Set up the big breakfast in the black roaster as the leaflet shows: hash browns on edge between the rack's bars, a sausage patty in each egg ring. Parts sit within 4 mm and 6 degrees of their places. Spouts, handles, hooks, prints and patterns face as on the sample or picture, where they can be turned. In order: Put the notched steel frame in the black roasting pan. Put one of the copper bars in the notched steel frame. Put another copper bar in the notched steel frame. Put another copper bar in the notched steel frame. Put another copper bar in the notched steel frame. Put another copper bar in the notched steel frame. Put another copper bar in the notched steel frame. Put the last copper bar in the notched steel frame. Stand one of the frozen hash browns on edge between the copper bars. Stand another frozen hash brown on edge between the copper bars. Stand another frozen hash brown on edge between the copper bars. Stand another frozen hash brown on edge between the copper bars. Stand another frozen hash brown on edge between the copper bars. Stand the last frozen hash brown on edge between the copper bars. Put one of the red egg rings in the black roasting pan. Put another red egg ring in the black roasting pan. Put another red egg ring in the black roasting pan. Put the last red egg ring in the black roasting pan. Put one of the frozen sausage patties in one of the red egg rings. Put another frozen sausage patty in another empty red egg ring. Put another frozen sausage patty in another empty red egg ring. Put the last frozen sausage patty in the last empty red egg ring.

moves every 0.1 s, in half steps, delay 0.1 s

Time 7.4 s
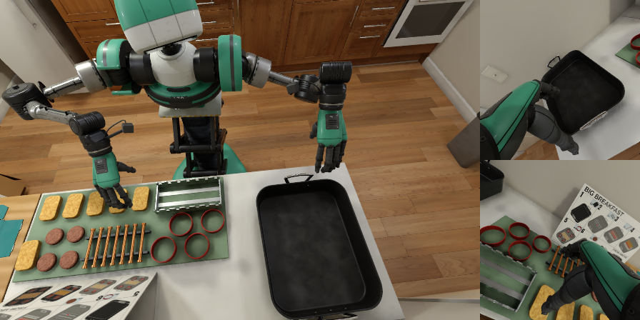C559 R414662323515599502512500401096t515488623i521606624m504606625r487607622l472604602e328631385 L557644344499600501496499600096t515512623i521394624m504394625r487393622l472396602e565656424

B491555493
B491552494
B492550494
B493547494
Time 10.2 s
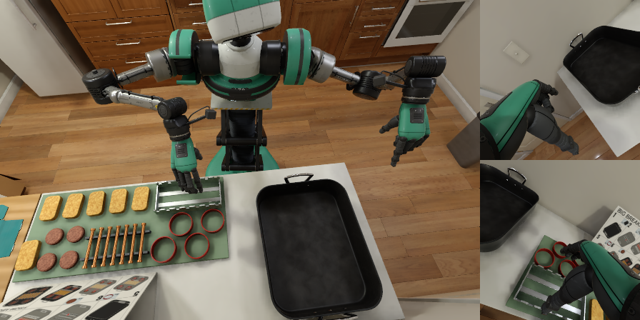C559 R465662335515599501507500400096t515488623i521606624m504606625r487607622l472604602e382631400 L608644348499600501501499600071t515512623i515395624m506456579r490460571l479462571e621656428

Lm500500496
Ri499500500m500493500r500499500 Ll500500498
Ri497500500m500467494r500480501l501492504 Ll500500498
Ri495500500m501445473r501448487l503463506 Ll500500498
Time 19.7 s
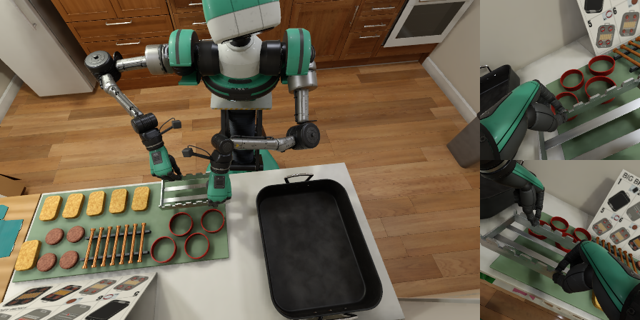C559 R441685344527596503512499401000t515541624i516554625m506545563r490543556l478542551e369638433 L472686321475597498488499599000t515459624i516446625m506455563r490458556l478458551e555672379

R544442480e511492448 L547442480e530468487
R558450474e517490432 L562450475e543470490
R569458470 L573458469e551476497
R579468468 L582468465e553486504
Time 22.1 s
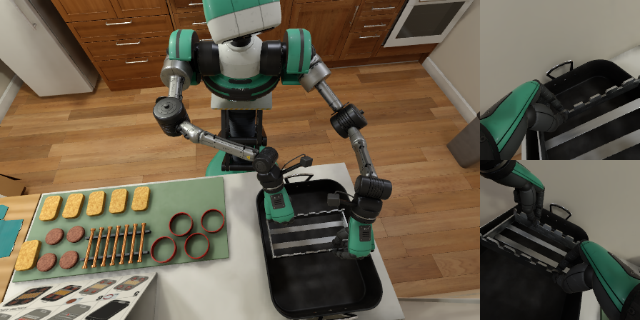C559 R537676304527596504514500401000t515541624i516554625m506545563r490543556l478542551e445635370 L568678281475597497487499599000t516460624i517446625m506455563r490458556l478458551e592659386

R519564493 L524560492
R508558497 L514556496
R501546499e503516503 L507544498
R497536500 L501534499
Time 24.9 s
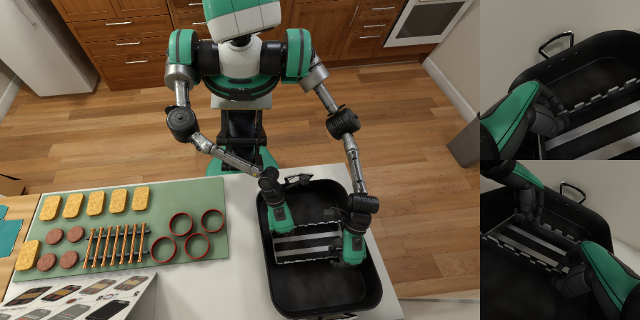C559 R540700303527596502514498401007t515532624i516563625m506545566r490542557l478541552e451647372 L572702279475597495486502599007t516469624i516439625m506455566r490460559l478460554e592667390

Ri500501501m500499504l501498504 Lm500499503r500500503l501501504
Rr500498503l501499503 Lm500501504r500500502l501501504
Rm500500502r500498503 Lr500500502
Rm500500502r500499503l500500502 Lm500501503r500500502
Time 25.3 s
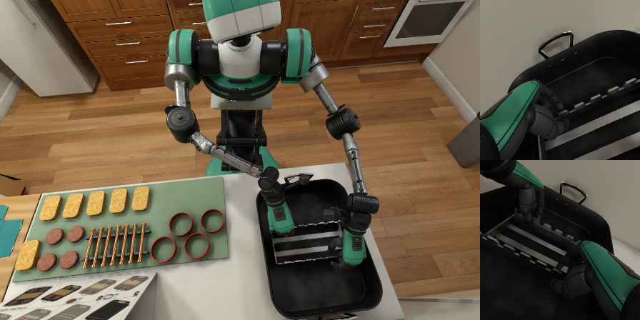C559 R540700303527596502514498401010t515530625i516565626m506544571r490540563l479538557e451647372 L572702279475597495486502599010t515471624i515436625m506456572r490460563l479461559e592667390

Rm500500502 Lr500500502
Rm500500502l500500501
R500492500r500501501l500501501 L500492500r500500501
R500480500r500501501 L501482501
R499462501t500504499i500497499 L502468504e513486501
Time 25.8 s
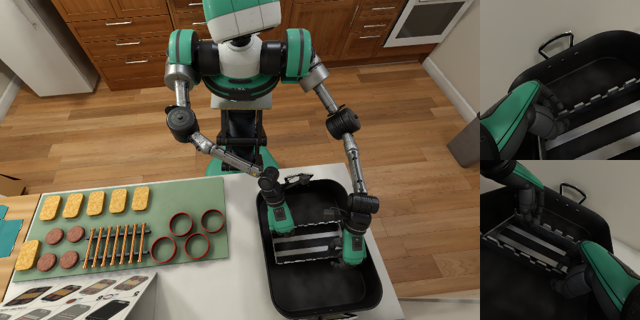C559 R540699303527596502514498401010t515530625i516565626m507544574r490540565l478539559e451647372 L572701279475597495486502599010t515471624i515436625m507457574r490460566l479461559e592667390

R496446502499500501500t500508498i500492498m500500499r500500499l501500499 L502460513e517484505
R486434504499498501500t500503499i500498499m500499500r500500501l501500500 L504454528501500499500
R472424507499496504500t501505499i501495499m500499499r500500499l500500499 L509446550501500496500
R451430513499494504500t500496501i500503501m500500501r500500501l500500501e443462495 L511444572501498493500
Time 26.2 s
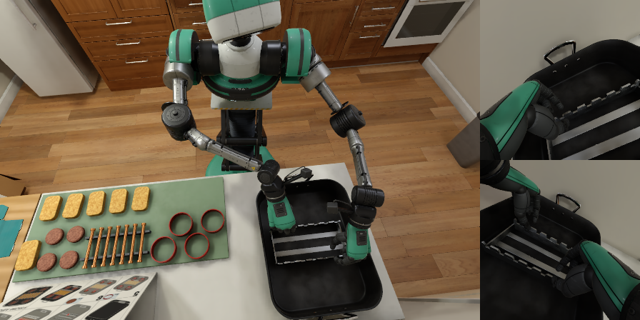C559 R538688303526597501515497401002t515535623i516560624m507544574r490540566l479539559e449643371 L572693283476597495486502599010t515471624i515436625m507456574r490460566l479461559e595665391

R433440518496490507500i499503501e425464497 L514440587504498490500
R412460524496486510500e408474504 L515442594505500488500
R398476527497480513500e399484512 L514444596505500488500
R391490529497478513500e394490520 L516446597503500487500
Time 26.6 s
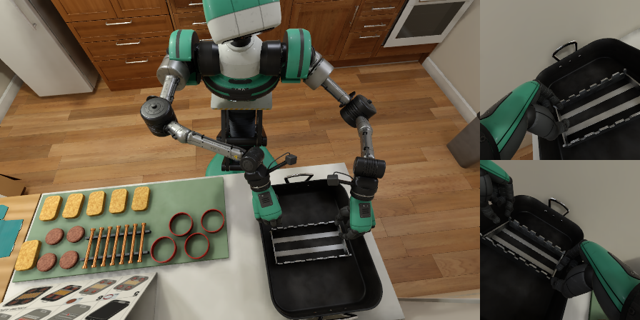C559 R524678307520598500522496403006t515532624i515562625m507544574r490540566l479539560e435636371 L576681300483598496485502599010t515471624i515436625m507456574r490460566l479461559e606663401

R388504529495478514500e394498529 L516448597506500487500
R388510529494478516500e399500536 L518446597506500487500
R387516531494476516500e401502543 L517448598505498488500
R387516531495476514500e406502548 L515452594505498488500
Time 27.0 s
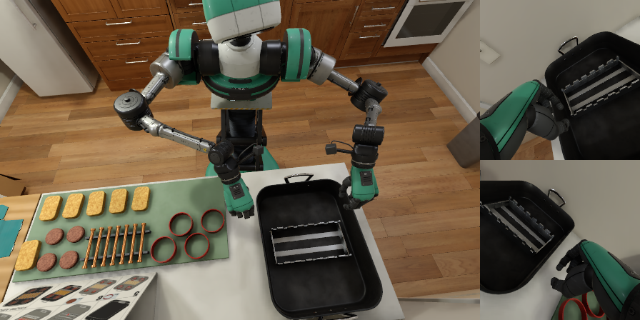C559 R501678312511599498537494407007t515531624i515562625m507544574r490540566l479539560e414635376 L579671319492600498484501599010t515471624i515436625m507456574r490460566l479461559e616656413

R388514529495476514500e411502555 L513454584505500488500
R388514529494478516500e417502560 L511460566504500490500
R388516529494478516500e424502564 L508474548
R388516529495478514500 L506486529503500497500
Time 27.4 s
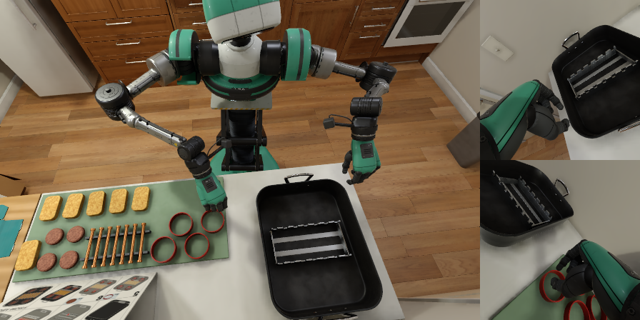C559 R478681318501600494552494415007t515531624i515562625m507544574r490540566l479539560e395635386 L582663334499600499483501599010t515471624i515436625m507456574r490460566l479461559e622645425

R388514529495478514500
R388516529495478514500 L500498503
R391514529494478516500
R390514531494478516500
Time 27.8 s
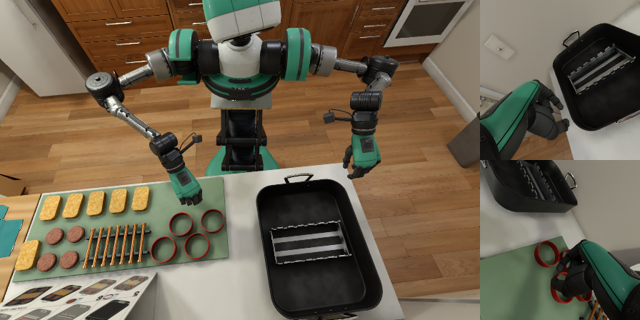C559 R455684323492599489565496424007t515531624i515562625m507544574r490540566l479539560e381636401 L583661337500600500484500599010t515471624i515436625m507456574r490460566l479461559e623641429

R390514531494478516500
R388514529495476514500
R388514529495476514500
R393514528495478514500
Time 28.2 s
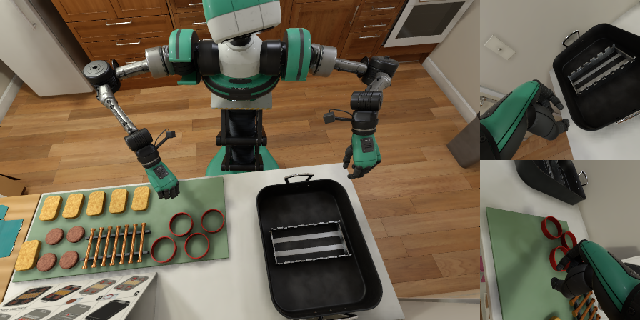C559 R433687329484597482576501435007t515531624i515562625m507544574r490540566l479539560e372637418 L583661337500600500483500599010t515471624i515436625m507456574r490460566l479461559e623641429

R402514526495480514500
R420510520495484512500
R443508516498488509500
R465504509
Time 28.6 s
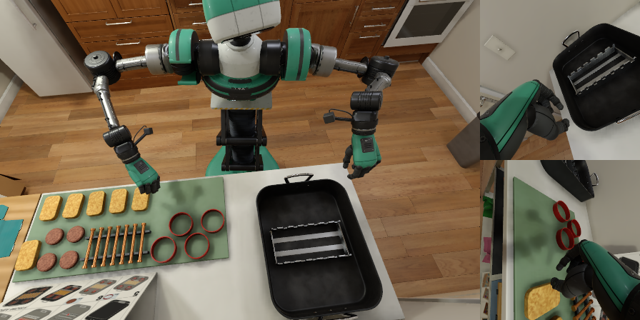C559 R414690333479595476583505445007t515531624i515562625m507544574r490540566l479539560e369637432 L583661337500600500483500599010t515471624i515436625m507456574r490460566l479461559e623641429

R486502504500498503500
hold
hold
hold
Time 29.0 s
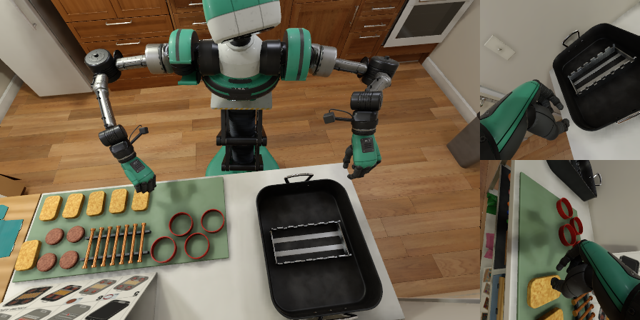C559 R411690334477594476584506447007t515531624i515562625m507544574r490540566l479539560e368637434 L583661337500600500483500599010t515471624i515436625m507456574r490460566l479461559e623641429

R500498500 B501499504
B503497515
B506493532
B509490548
B511487561
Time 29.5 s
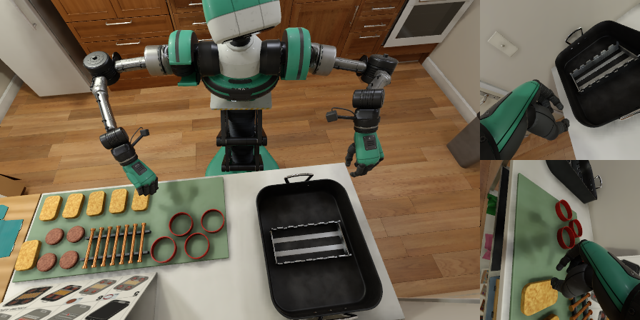C559 R415690330478594474586506450007t515531624i515562625m507544574r490540566l479539560e368637428 L586661340500600500480500598010t515471624i515436625m507456574r490460566l479461559e623641433

B513486570
B514485574
B514486573
B512487567
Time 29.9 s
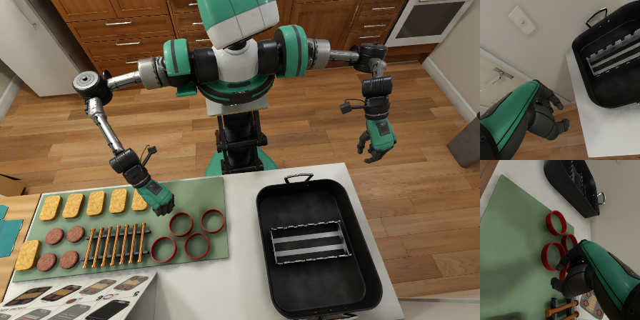C559 R434690312483594471594506467007t515531624i515562625m507544574r490540566l479539560e370637399 L601661353500600500462500592010t515471624i515436625m507456574r490460566l479461559e620641451

B510489557
B508492543
B505495526
hold
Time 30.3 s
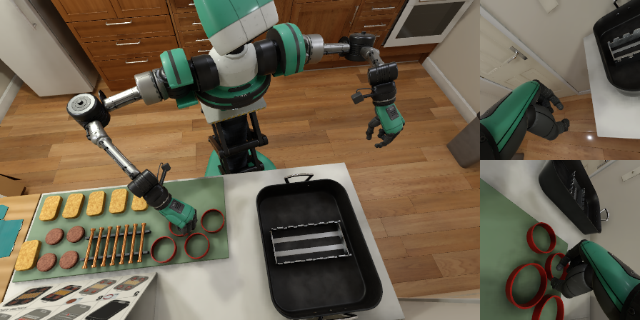C559 R453690299488594469598507483007t515531624i515562625m507544574r490540566l479539560e376637375 L611661367500600500447500585010t515471624i515436625m507456574r490460566l479461559e614641467

hold
hold
hold
hold
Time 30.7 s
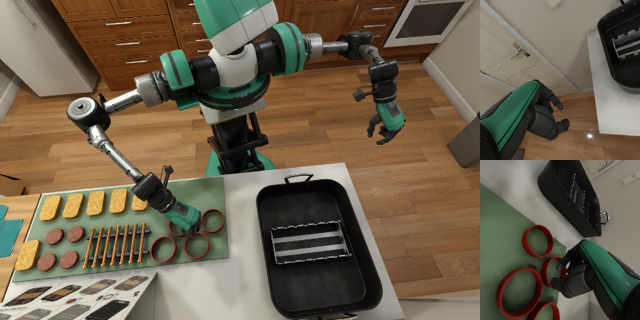C559 R456690298489594468599507484007t515531624i515562625m507544574r490540566l479539560e377637373 L612661369500600500446500584010t515471624i515436625m507456574r490460566l479461559e613641469

hold
R489500498499498501500
R471498496497494503500
R446498492496490504500
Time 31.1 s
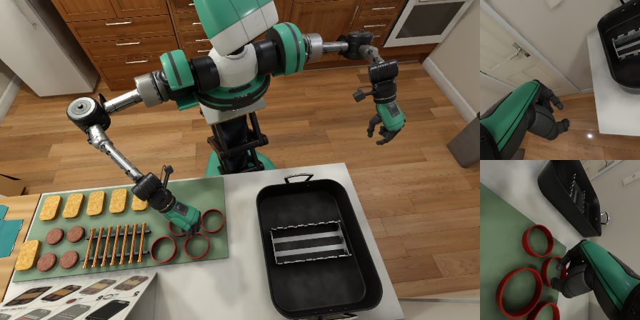C559 R455690298489594468599507485007t515531624i515562625m507544574r490540566l479539560e377637373 L612661368500600500446500584010t515471624i515436625m507456574r490460566l479461559e613641469

R426498487492486506500
R403500483491482508500
R391500481489480509500
R387502480491478510500
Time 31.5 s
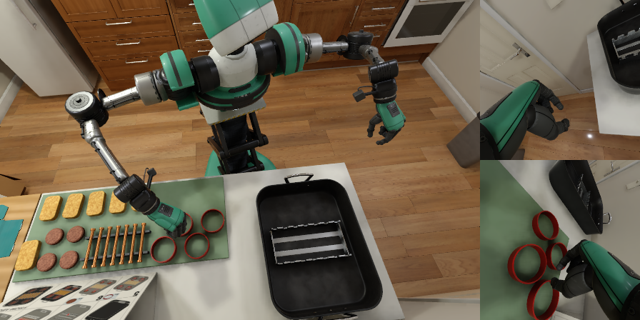C559 R441690295488592462599510493007t515531624i515562625m507544574r490540566l479539560e374636379 L612661369500600500446500584010t515471624i515436625m507456574r490460566l479461559e613641469

R391504481489478512500
R405510483489482509500
R426516487492486506500
R451520492495490506500
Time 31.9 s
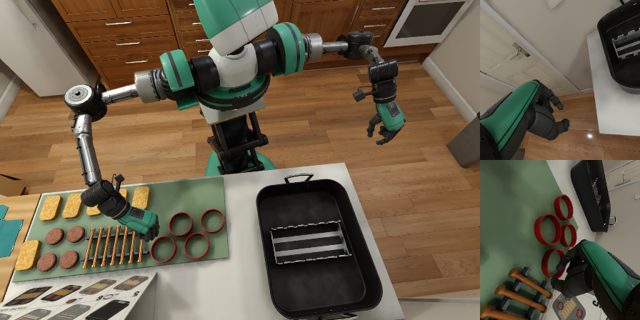C559 R420691291488588454598517506007t515531624i515562625m507544574r490540566l479539560e371635385 L612661369500600500446500584010t515471624i515436625m507456574r490460566l479461559e613641469

R474520496498492506500
R490514499
hold
R500500500
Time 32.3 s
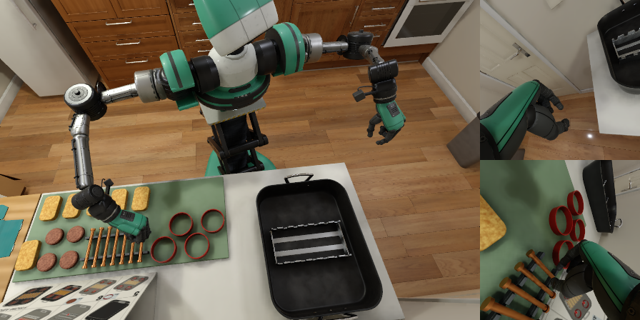C559 R413694289488586451597520512007t515531624i515562625m507544574r490540566l479539560e371635386 L612661369500600500446500584010t515471624i515436625m507456574r490460566l479461559e613641469

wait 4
R503500500
hold
hold
hold
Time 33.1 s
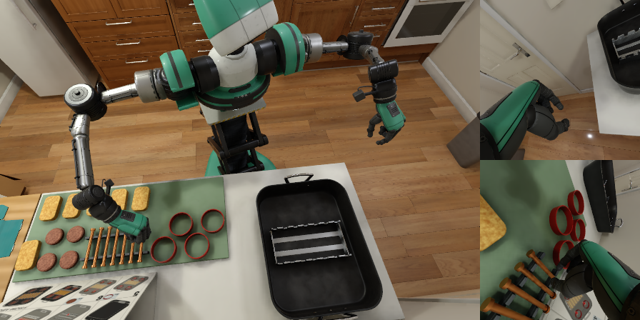C559 R413695289488586451597520511007t515531624i515562625m507544574r490540566l479539560e371635386 L612661369500600500446500584010t515471624i515436625m507456574r490460566l479461559e613641469

R500504500499500499500
R500512500
R500518500
R500522500
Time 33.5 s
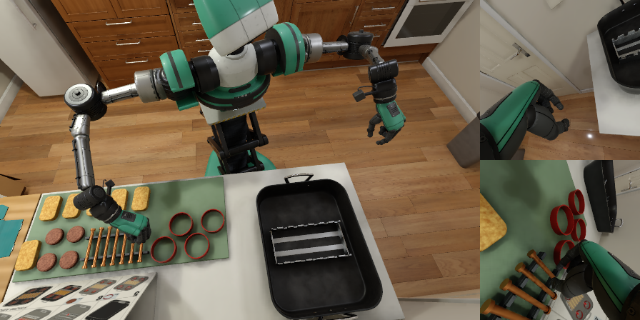C559 R413696289488586450597520511007t515531624i515562625m507544574r490540566l479539560e371635386 L612661369500600500446500584010t515471624i515436625m507456574r490460566l479461559e613641469

R500522500
R500522500
R500518500
R500514500
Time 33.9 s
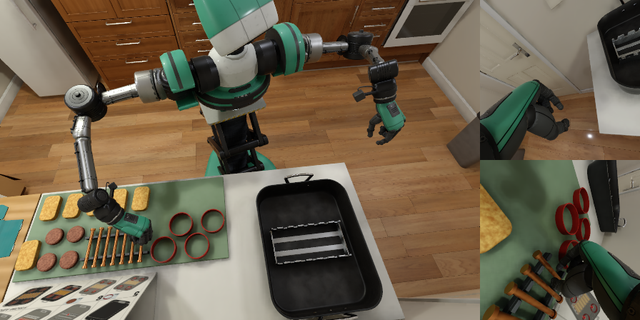C559 R413700289488586451597520511007t515531624i515562625m507544574r490540566l479539560e371635385 L612661369500600500446500584010t515471624i515436625m507456574r490460566l479461559e613641469

hold
hold
hold
Rt500505500i501496500
hold
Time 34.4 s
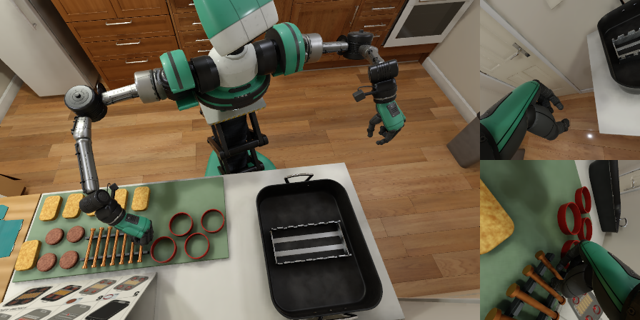C559 R413702289488586450597520511007t515531624i515562625m507544574r490540566l479539560e371636384 L612661369500600500446500584010t515471624i515436625m507456574r490460566l479461559e613641469

Rt500505500i501496500
Rt500505500i500496500
Rt500501500i499500500
Rt500504498i500496498m500500499r500500499l500500499
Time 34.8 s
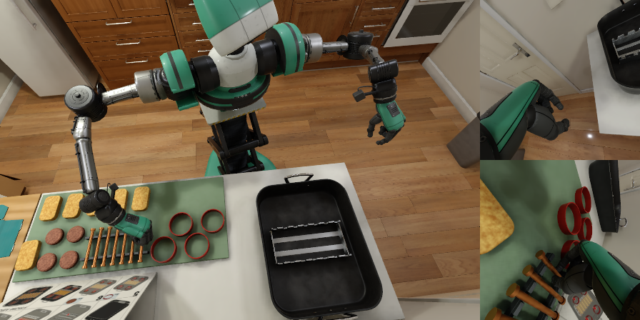C559 R413702289488586450597520511000t515536625i516558626m507544574r490540566l479539560e371636385 L612661369500600500446500584010t515471624i515436625m507456574r490460566l479461559e613641469

Rt501507497i501493497m500500497r500500497l500500497
Rt501506498i501494498
Rt501507498i501494498m500500497r500500497l501500497
Rm500500497r500500497
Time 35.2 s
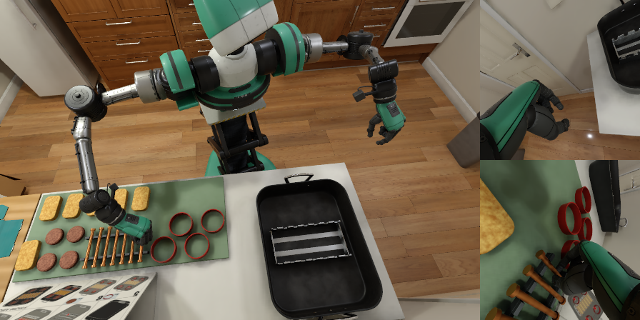C559 R413702289488586450597520511000t515537624i516558625m507544572r490540563l479539557e371636385 L612661369500600500446500584010t515471624i515436625m507456574r490460566l479461559e613641469

Rt500506498m500500497r500500497l501501498
Rm500500497r500500497l500500498
hold
R500498500m500500497r499501498l500501498
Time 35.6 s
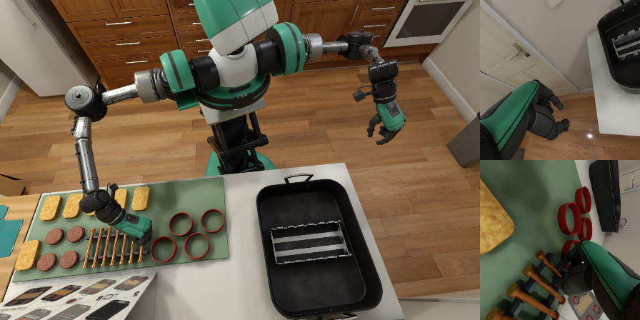C559 R413702289488586450597520511000t515537624i516558625m507544568r491540560l479540554e371636385 L612661369500600500446500584010t515471624i515436625m507456574r490460566l479461559e613641469

R500486500
R501470501
R511456502m500500498r500501499
R527448503
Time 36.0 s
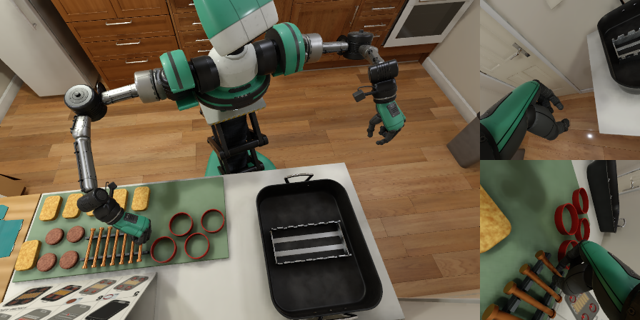C559 R413698289488586450597520511000t515537624i516558625m507544566r490541558l479541553e371635385 L612661368500600500446500584010t515471624i515436625m507456574r490460566l479461559e613641469

R555450501
R585454501500498497500
R603464501
R611472502500500494500
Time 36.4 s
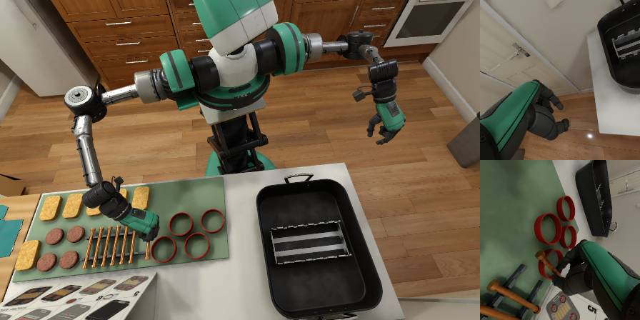C559 R426689290489586450597519512000t515537624i516558625m507544564r490541558l479541553e372635383 L612661369500600500446500584010t515471624i515436625m507456574r490460566l479461559e613641469

R615482503501500493500
R616486504501500490500
R616488504502500491500
R615488503500500492500e534504444
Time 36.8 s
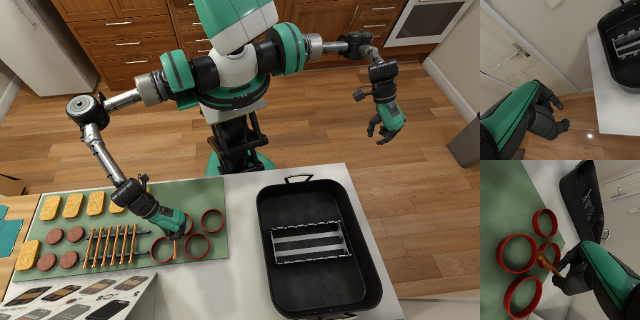C559 R449685290493587451598514512000t515537624i516558625m507544564r490541558l479541553e376636374 L612661369500600500446500584010t515471624i515436625m507456574r490460566l479461559e613641469

R616490502500500492500e541502442
R615488503500500492500e546502442
R614490505501500490500e548502443
R615490503501500490500
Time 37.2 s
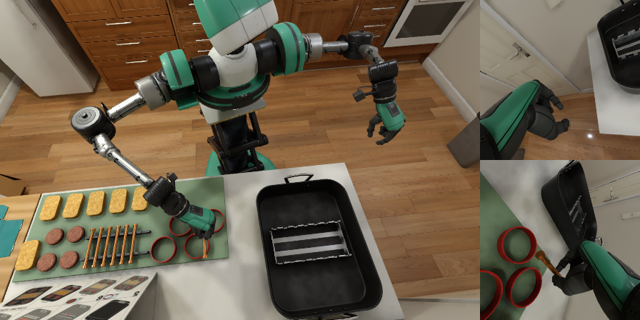C559 R473683291498588452599509512000t515537624i516558625m507544564r490541558l479541553e384637363 L612661369500600500446500584010t515471624i515436625m507456574r490460566l479461559e613641469

R615490503501500490500
R616486502501498490500
R614490505500498492500
R614490505500500492500
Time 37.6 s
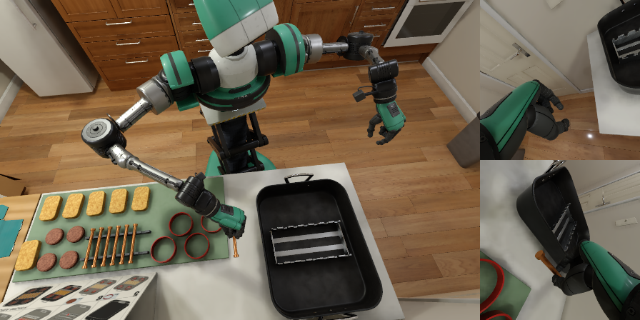C559 R493681292503588453599503512000t515537624i516558625m507544564r490541558l479541553e396638352 L612661368500600500446500584010t515471624i515436625m507456574r490460566l479461559e613642469

R615488503500500492500e578498457
R615488503501500490500e583496461
R615488503499500489500e587496465
R615492503499500489500e588502471
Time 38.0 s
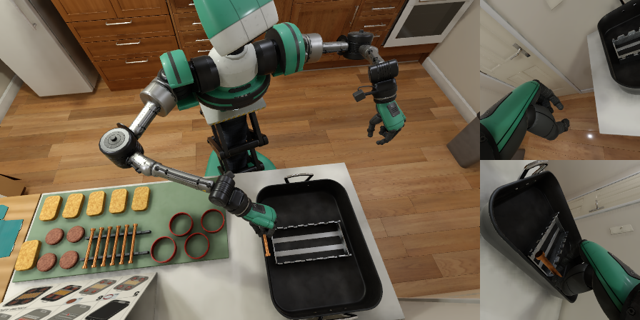C559 R520679293509588454599497512000t515537624i516558625m507544564r490541558l479541553e412638343 L612661369500600500446500584010t515471624i515436625m507456574r490460566l479461559e613641469

R615490503500500492500e594502476
R615490503500500492500e595502483
R615488503501500490500e598502489
R615490503499500489500e602504494
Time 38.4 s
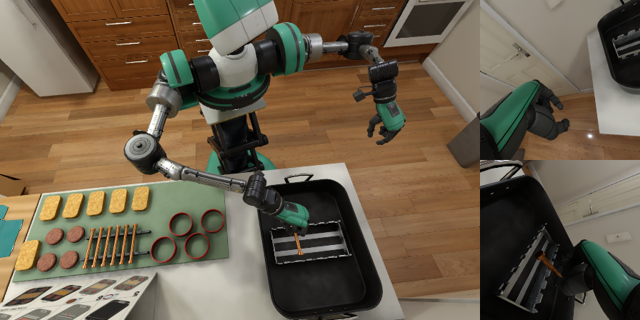C559 R543677294514588454599491512000t515537624i516558625m507544564r490541558l479541553e431638338 L612661368500600500446500584010t515471624i515436625m507456574r490460566l479461559e613641469

R616496502500500492500e604506504
R615502500500500492500e604510512
R609516501500500492500e603516519
R599530503499500489500e596524524
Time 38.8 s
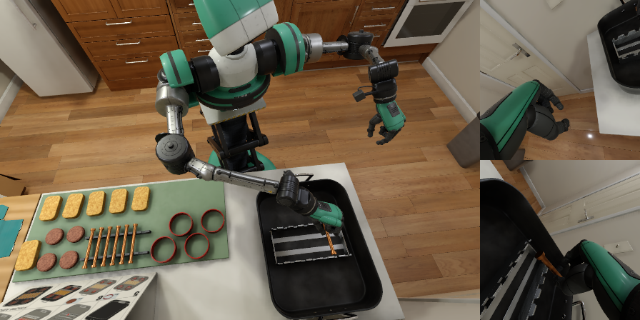C559 R567677294519587455598485512000t515537624i516558625m507544564r490541558l479541553e452639338 L612661369500600500446500584010t515471624i515436625m507456574r490460566l479461559e613641469

R579548501e578530529
R557556499500500492500e560534526
R530556500
R513546498500500494500
